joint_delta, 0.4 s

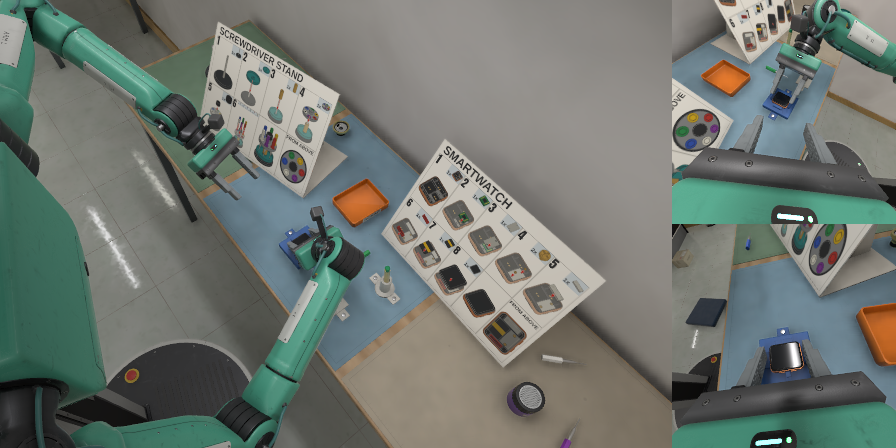R joints 30 0 -37 81 -119 83 -63, 540 131 50, -17 72 -67, 97 24 1, 53. L joints 96 82 -124 132 -106 18 -5, 453 251 172, 44 -63 -64, -82 -57 0, 60. Torso joints 735. Base. Camera 389 -402 1021, 21 48 -85, 92 -40 1

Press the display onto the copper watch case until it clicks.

R500500499500499500502459 B500500500
